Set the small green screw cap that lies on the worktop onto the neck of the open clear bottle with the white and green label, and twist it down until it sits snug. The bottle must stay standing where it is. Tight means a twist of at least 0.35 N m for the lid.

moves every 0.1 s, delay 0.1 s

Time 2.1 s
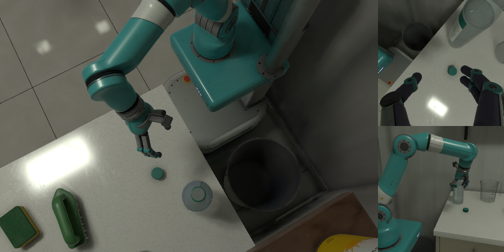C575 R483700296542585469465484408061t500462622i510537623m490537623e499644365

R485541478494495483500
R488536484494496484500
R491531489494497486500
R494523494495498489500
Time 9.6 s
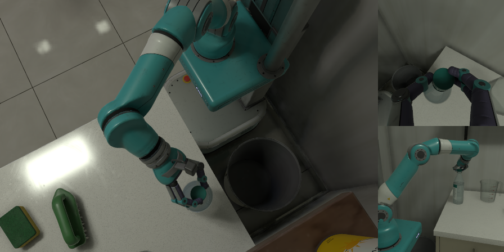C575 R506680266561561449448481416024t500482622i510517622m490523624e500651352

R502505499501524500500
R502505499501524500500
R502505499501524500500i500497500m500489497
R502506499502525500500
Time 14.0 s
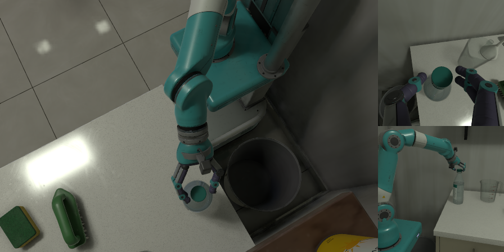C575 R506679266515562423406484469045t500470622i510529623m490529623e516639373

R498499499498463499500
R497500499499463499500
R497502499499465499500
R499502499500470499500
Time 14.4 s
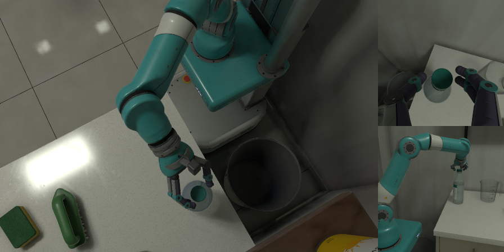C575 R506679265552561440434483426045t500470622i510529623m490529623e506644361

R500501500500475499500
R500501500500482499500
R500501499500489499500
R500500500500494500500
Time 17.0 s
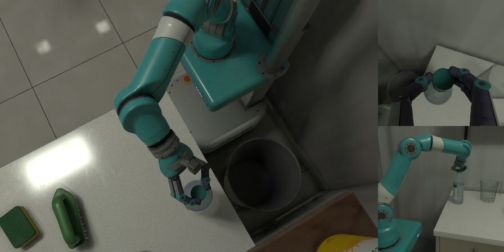C575 R506680266549559436430483431025t500481622i510518622m490523624e506644361

R502505500502525500500
R502505500501524499500
R502505500501525499500
R502505499502525500500
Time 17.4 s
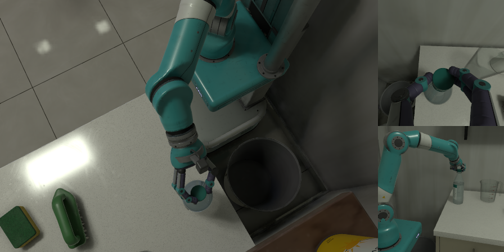C575 R507680265524559423410483459026t500481622i510518622m490523624e514639371

R502506499502524500500i500496499m500488497
R502506499501524499500
R503506499501523499500
R503506498501523499500m500490498
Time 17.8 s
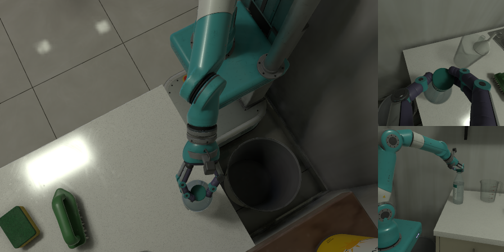C575 R506680265495560420402483493025t500481622i510518622m490523623e518638375

R502506497501524499500
R501506497501525499500
R501505497501526499500
R501505498500526499500
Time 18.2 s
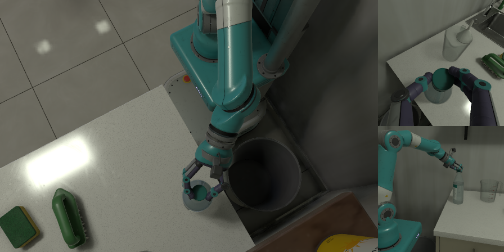C575 R507681265472560425404483522025t500481622i510518622m490523624e521639372

R501505498500525499500
R501505498500525499500
R501505497501524499500
R501505497501522499500
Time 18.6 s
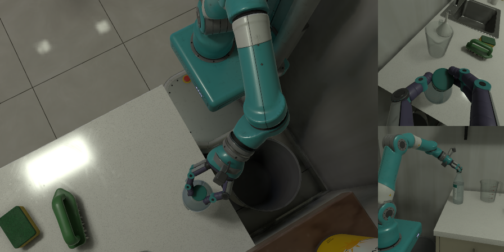C575 R507681265445560442420484558025t500481622i510518622m490523624e526642362

R501505498500518499500
R500505499500514500500
R500505499500510500500
R500505499500506499500t500504499i500498500m500492498
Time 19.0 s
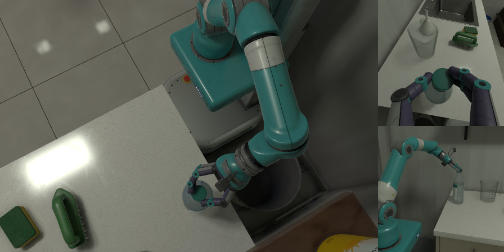C575 R506681264432560458438484577025t500481622i510518622m490523624e530648352

R501503500501503499500t500501500i500499500m500497500
R501501500t500499500i500501500m500501500
R501499500t500498500i500502500m500502500
R500499501t500497500i500504500m500503500
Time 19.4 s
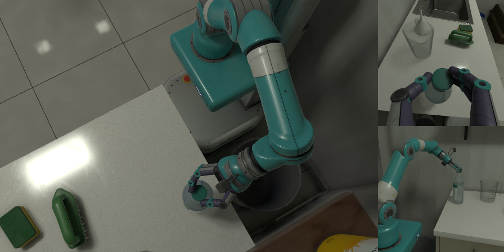C575 R506680264430560462442483580026t500480622i510518622m490523624e531650350

R500498501t500496500i500505500m500504500
Rt500492500i500509501m500506500
R500499500499498500500m500504500
R500499500499493500500m500502499
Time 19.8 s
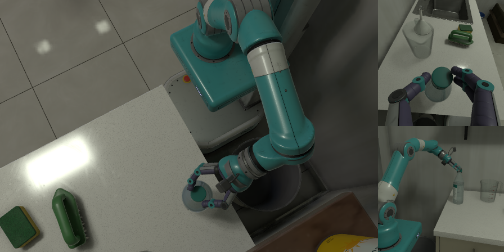C575 R507680265430561462442484580036t500475622i510523622m490527624e531650350

R499498502500487500500
R499498503500480500500
R499499503500474500500t500499500i500501500
R499500503500470499500
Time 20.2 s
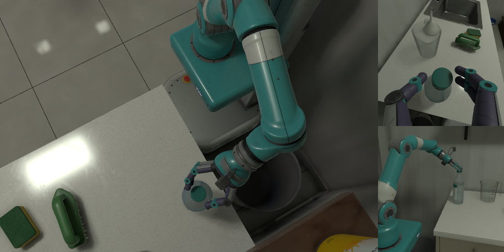C575 R507679265438560450429484568044t500471622i510528623m490529623e528645358

R499501503500471499500
R499502502500476500500
R500501501500483500500
R500501500500490500500
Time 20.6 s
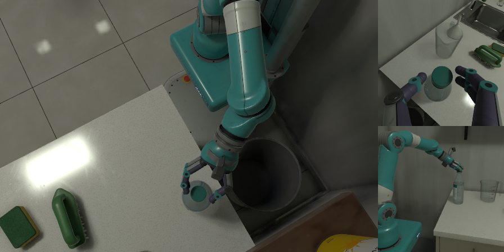C575 R507680266463560430408484535045t500470622i510529623m490529623e522639371

R500500500500495500500
hold
hold
R499501499
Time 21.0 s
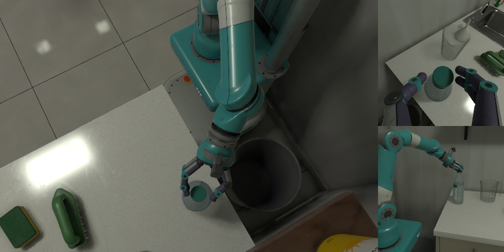C575 R507680266470560426405484525045t500470622i510529623m490529623e521639373

R499501498t500504500i500496500m500496500
R499500499499500500500t500512500i500488500m500488500
Rt500512500
R500500500t500512500i500488500m500488500
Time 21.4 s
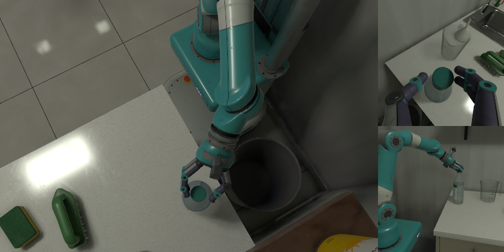C575 R507680265470560426405484526042t500472622i510527623m490528623e521639372

Rt500500499i500501500m500500499
Rt500502498i500501499m500497498
Rt500504498i500501499m500495498
R500504499t500507498i500497499m500492498
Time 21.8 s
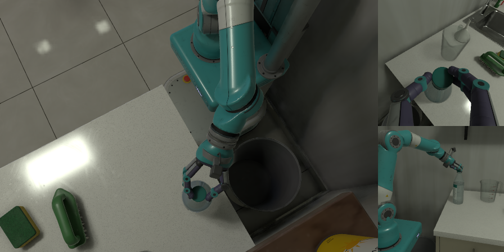C575 R507680265470560426405484526027t500479622i510518623m490523623e521639373

R500507498
R500510498m500492499
R500514497501500499500t500505499
R500514496m500493499
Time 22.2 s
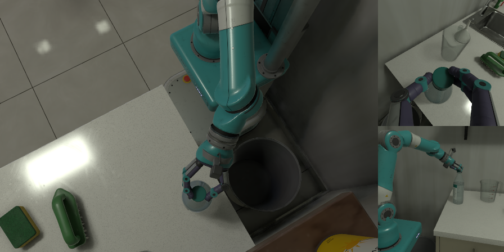C575 R507681265470559425405483526025t500481622i510519622m490523623e521639372

hold
hold
Rt500506498i500494500m500491498
R499513497502502498500t500510496i500491499m500487497
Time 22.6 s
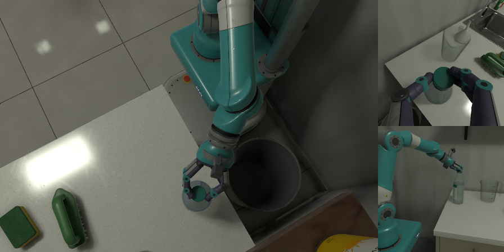C575 R507681265470558425405483525026t500482621i510520621m490524623e521639372

R500513496502511498500t500511496i500490499m500486497
R500513495502521498500
R500513495502528497500
R499513495502532497500
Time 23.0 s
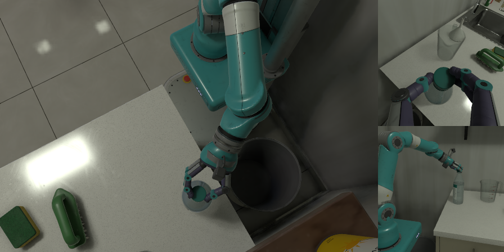C575 R507681264459558430409483539024t500483621i510520621m490524623e523640368

R498513494501533498500
R499513495501532498500
R500513497501521497500
R500513498
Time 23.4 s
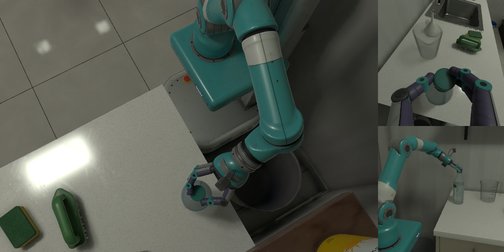C575 R506681264433558454435483574024t500484620i510519621m490525624e529647353

hold
hold
R501509499
R502504501t500507498i500494500m500489498
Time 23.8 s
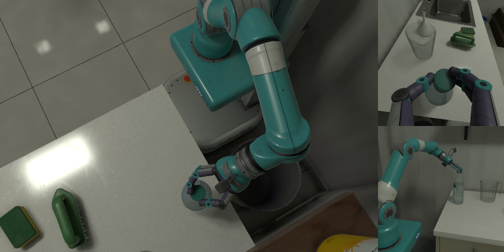C575 R506681264430559459440483578023t500484620i510518621m490525624e530649351

R502501501t500502499i500498500m500496499
R501498501t500499500i500501500m500501500
R500498501t500498500i500502500m500502500
R500498501t500497500i500504500m500503500
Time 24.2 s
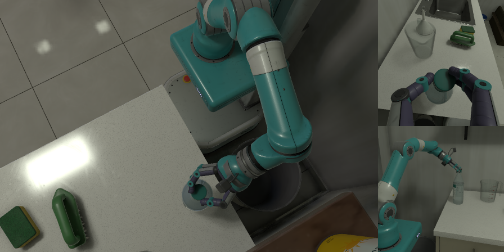C575 R507680264431560460440483578025t500483621i510518621m490526624e530649351

R500497501500499499500t500496500i500505500m500504500
R501496502501497499500t500484501i500514501m500511499
R503494504502493497500t500477501i500522501m500518499
R505491506503490496500t500474501i500525501m500521499
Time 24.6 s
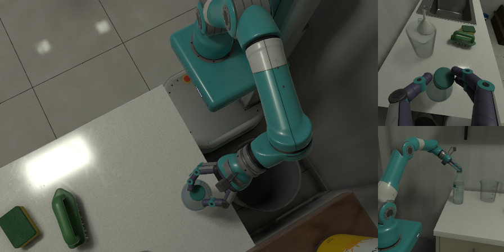C575 R507679265432561459438484577036t500477621i510524622m490530624e530648352

R507487510504488495500m500513499
R509483515504486495500t500490500i500510500
R513479522504485495500
R515477527504486495500t500498500
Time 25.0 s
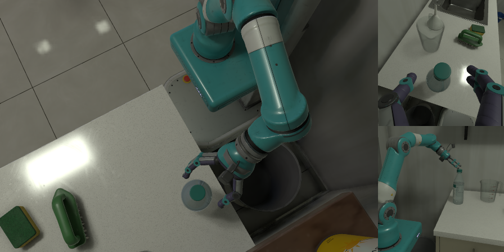C575 R510674269445568451425485564081t500452622i510547623m490548623e527643360

R516478528504490496500
R514480526503494497500
R511486520501497498500
R506492513
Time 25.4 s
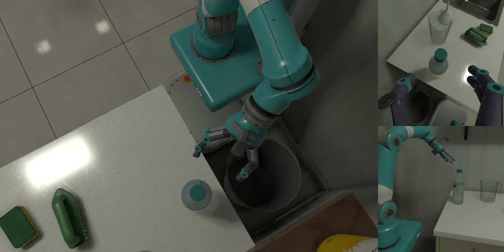C575 R517664280457573447415486551084t500451622i510548623m490549623e525639372

R503497505
R501499501501500500500
hold
hold
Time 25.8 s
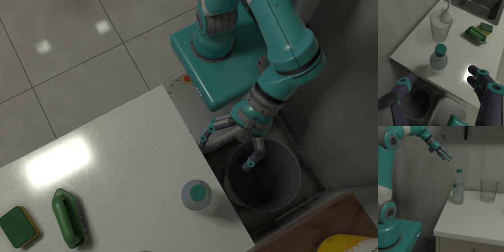C575 R519662283458573447414487550084t500451622i510548623m490549623e525638375

hold
hold
hold
hold
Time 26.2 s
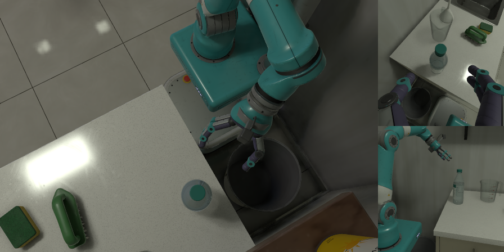C575 R519662283458573447414487550084t500451622i510548623m490549623e525638374

hold
hold
hold
hold
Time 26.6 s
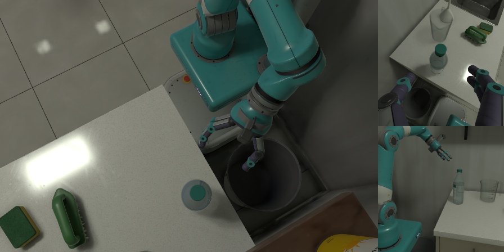C575 R519662283458573447414487550084t500451622i510548623m490549623e525638374

done
